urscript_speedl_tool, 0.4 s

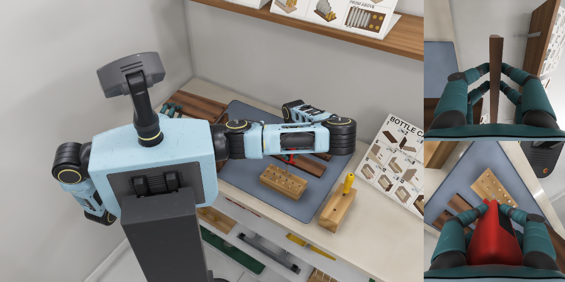R 220 1074 982, -1 100 -1, -98 -2 -21, 16, tips 18 -16 129, 19 16 130, -19 18 130, -19 -19 130. L -224 976 1182, 51 -2 86, -2 -100 -1, 8, tips 19 13 130, 19 -12 130, -19 -12 130, -19 12 130. Base. Camera 1291, -6 71 71, 100 8 0

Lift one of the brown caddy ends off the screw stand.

speedl(in_tool([0.001, 0.000, 0.003, 0.00, 0.00, 0.00]), a=5) # right
rq_move(252) # right
set_thumb([0.000, 0.000, 0.000]) # right
set_index([0.000, 0.000, 0.000]) # right
set_middle([0.000, 0.000, 0.000]) # right
set_ring([0.000, 0.000, 0.000]) # right
speedl(in_tool([0.000, -0.028, -0.002, 0.00, 0.00, 0.00]), a=5) # left
rq_move(255) # left
set_thumb([0.000, 0.000, 0.000]) # left
set_index([0.000, 0.000, 0.000]) # left
set_middle([0.000, 0.000, 0.000]) # left
set_ring([0.000, 0.000, 0.000]) # left
set_base([0.000, 0.000, 0.000])
